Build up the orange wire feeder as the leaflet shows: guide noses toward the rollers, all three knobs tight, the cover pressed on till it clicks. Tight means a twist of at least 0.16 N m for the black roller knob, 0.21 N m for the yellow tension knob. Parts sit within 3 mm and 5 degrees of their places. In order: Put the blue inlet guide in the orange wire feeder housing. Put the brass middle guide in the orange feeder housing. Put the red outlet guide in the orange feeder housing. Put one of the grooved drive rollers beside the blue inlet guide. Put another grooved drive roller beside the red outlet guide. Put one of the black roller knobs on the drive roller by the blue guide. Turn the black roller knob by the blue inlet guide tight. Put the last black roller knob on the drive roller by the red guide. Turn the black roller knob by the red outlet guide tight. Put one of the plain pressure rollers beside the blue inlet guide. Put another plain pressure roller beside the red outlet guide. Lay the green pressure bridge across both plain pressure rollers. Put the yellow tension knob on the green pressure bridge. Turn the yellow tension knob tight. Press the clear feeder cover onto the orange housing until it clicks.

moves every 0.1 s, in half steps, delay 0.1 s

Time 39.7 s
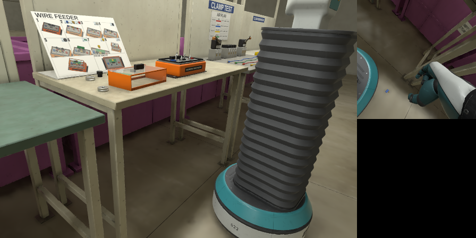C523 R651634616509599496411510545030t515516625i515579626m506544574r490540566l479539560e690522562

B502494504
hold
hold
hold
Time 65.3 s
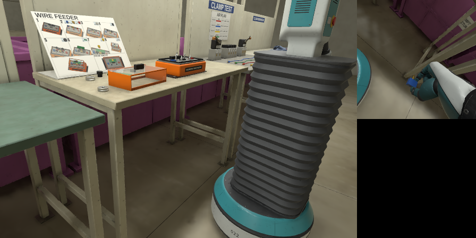C523 R651639615510599494413512549005t515534624i515563625m507545562r490543556l478542551e699540552

R500456498e500458500
R500456498e500458502
R500458498e498458502
R500460498e496458504
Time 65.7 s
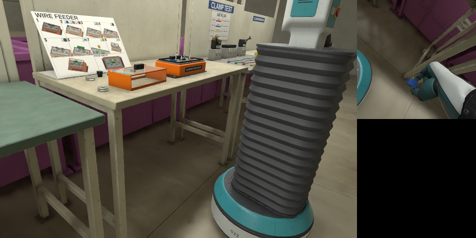C523 R651630615510599494413512549005t515534624i515563625m507545562r490543556l478542551e699531552

R498466500e490460505
R498472500e490466505
R498480500e496478504
R500488498e500490502
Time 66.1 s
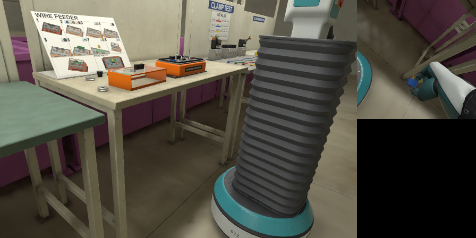C523 R651625615510599494413512549005t515534624i515563625m507545562r490543556l478542551e697524552

hold
hold
R498492500502502502500
R496474500507504511500
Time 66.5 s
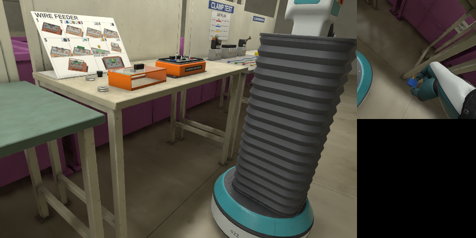C523 R651624615510599494413512549005t515534624i515563625m507545562r490543556l478542551e697524552

R492450499512504519500
R484422501509508517500
R476402500503510506500
R472394502500510500500
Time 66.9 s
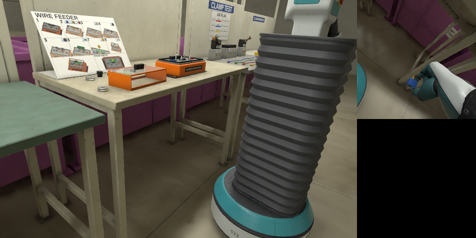C523 R649613615500600500415500553005t515534624i515563625m507545562r490543556l478542551e707520547

R472392502500512500500
R472392504500512500500
R472392502500512500500
R474394502500510500500
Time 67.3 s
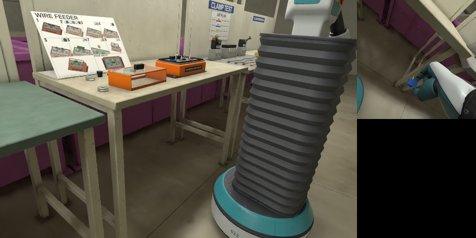C523 R643588616500600500420500561005t515534624i515563625m507545562r490543556l478542551e714515546

R474394504500510500500
R472394504498510500500
R472394502498512500500
R472394502500512498500t503518494i503483495
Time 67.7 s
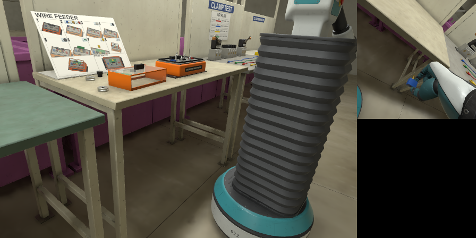C523 R638569616499600500425500566005t515534624i515563625m507545562r490543556l478542551e719511551

R469396505500512498500
R463402515500514500500
R453408528500518500500
R442430549500524500500
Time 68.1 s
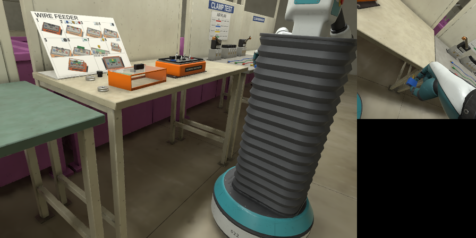C523 R631546619500600500433500574005t517535624i516564626m507545562r490543556l478542551e713514559

R430454564500530498500
R425478576500532498500
R425492578500532498500
R427498580500530500500
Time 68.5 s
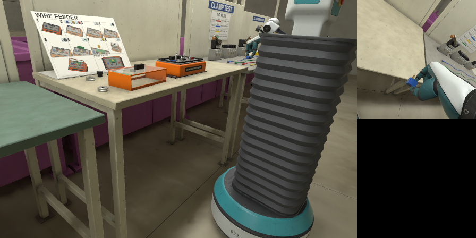C523 R617540634500600500451500587005t517535624i516564626m507545562r490543556l478542551e678528562

R429498580500530500500
R431502580502532498500
R433508579502532498500t500517494
R442530565502526500500
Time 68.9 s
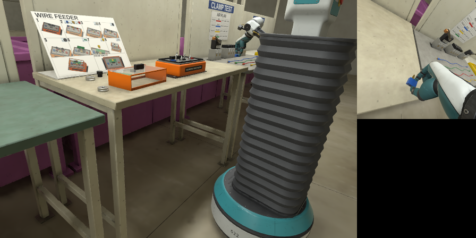C523 R602541651500600499472501596005t517535624i516564626m507545562r490543556l478542551e653525570

R457548551502520500500
R478556526
R493548507
R502530498
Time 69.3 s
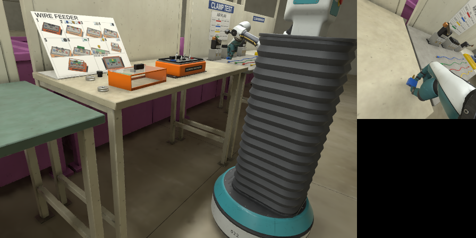C523 R596550658500600499480501598005t516535624i516564626m507545562r490543556l478542551e647524572

hold
hold
hold
hold
hold
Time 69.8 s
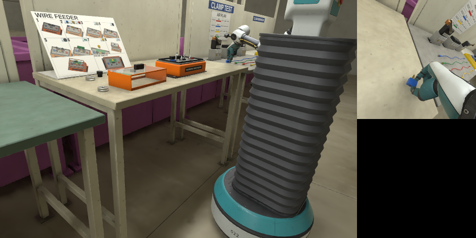C523 R596553658500600499480500598005t516535624i516564626m507545562r490543556l478542551e647524572

R500498496
hold
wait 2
R500498498
R500502498
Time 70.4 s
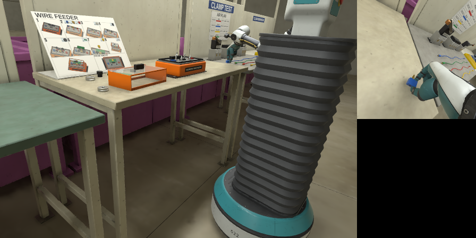C523 R596553658500600500480500598005t516535624i516564626m507545562r490543556l478542551e648524571

R500508496
R500508496
R500508496502502500500
R500508498
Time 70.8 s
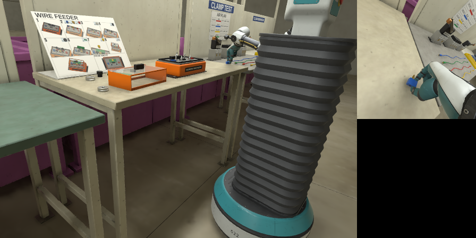C523 R597556658500600500481500598005t516535624i516564626m507545562r490543556l478542551e648524571

R500508498500500500500
R500506498
R500504498
R500502498
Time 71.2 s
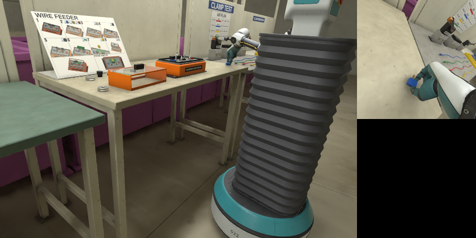C523 R597558658500600500481500598005t516535624i516564626m507545562r490543556l478542551e648524570

R500500498
R500500498
hold
hold
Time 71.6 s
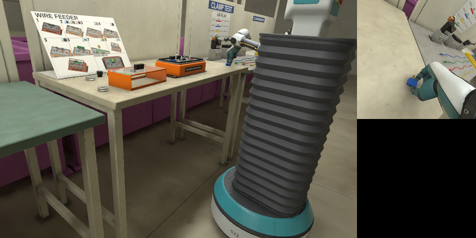C523 R597558658500600500481500598005t516535624i516564626m507545562r490543556l478542551e648524570

Rt501509497i501489497
Rt500501500i500499500
Rt500498500i500502500
Rt500496500i500504500
Rt500490500i500508499m500500502r500499502l500499501
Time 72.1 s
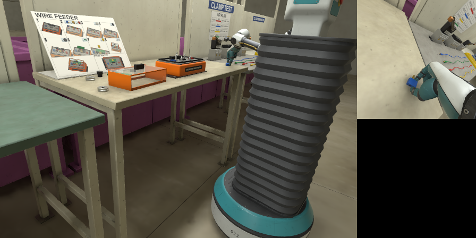C523 R597558658500600500481500598008t516533624i515567626m507545562r490543556l478542551e648524570

Rt500489500m500499506l501498503
Ri500503499r500498506l501498506
Rm500500506r500499504l500500504
R498496498i500499500m500500506l500499502
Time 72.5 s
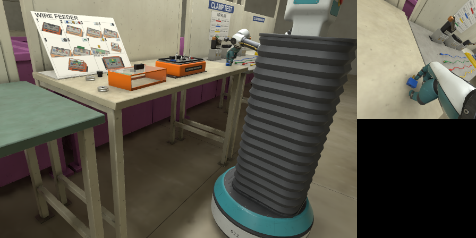C523 R597559658500600500481500598021t516522624i515573625m507544569r490541561l478540556e648524570

R498492500r500500502l500500502
R500490502499500506500m500500503
R504492502496500520500i500499500r500500502
R506496501493500534500r500500502l500500501
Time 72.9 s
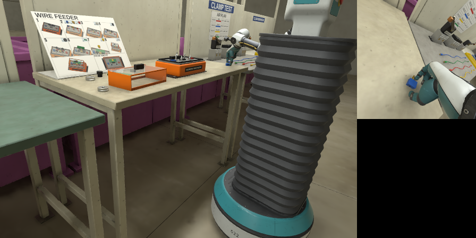C523 R596558659494600499481500598021t516522624i515572625m507544574r490541564l478540558e651525571

R508496499493500540500r500500502
R508496499493500540500r500500502
R506498499493500540500l501500501
R506500499493500540500
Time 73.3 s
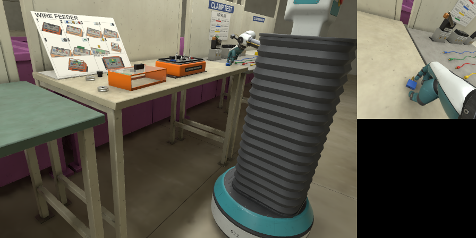C523 R597558659470595494481500598021t516522624i515572625m507544574r490540566l478540559e665525573

R506502499493500540500l501499501
R506504499493500538500
R506504501493500536500
R506504501494500528500
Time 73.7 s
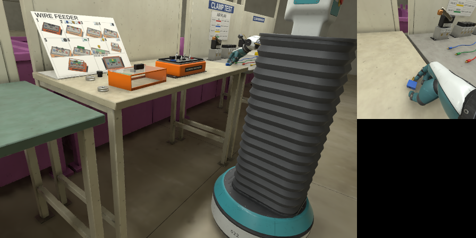C523 R597558659443581489481500598021t516522624i515572625m507544574r490540566l479539560e677524574

R502500498497500514500
hold
hold
hold
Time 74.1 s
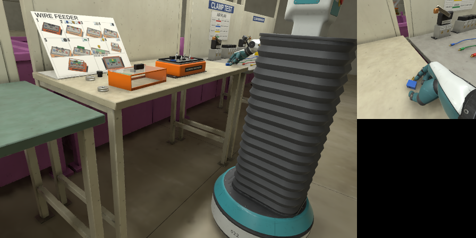C523 R597559659438577487481500598021t516522624i515572625m507544574r490540566l479539560e679524574

R500498500t500504500i500496500
R500500502
Rt500504500i500496500
Rt499504500i499496500
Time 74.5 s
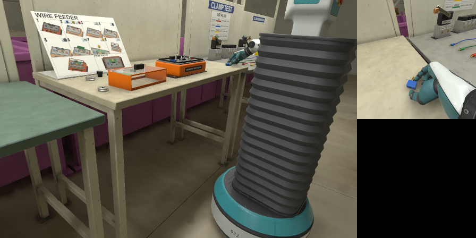C523 R597559659438577487481500598016t516525624i515569625m507544574r490540566l479539560e679524575

Ri500496500
Rt499503500i500495500
Rt500504500i501495500
R498496498t500504500i500495500
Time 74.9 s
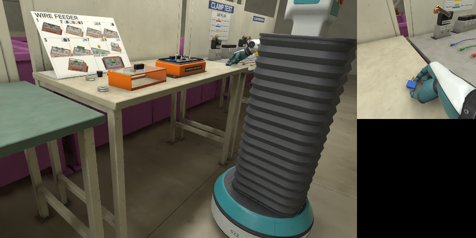C523 R597559659438577487481500598009t515529624i515563626m507544574r490540566l479539560e679524575

R498488498502500498500t500501500i500499500
R498480498503500494500t500505499i501494498r500500499l500500499
R496476498503500490500t501512497i502488496m500500497r500500497l500500498
R496476498503500484500l501500497
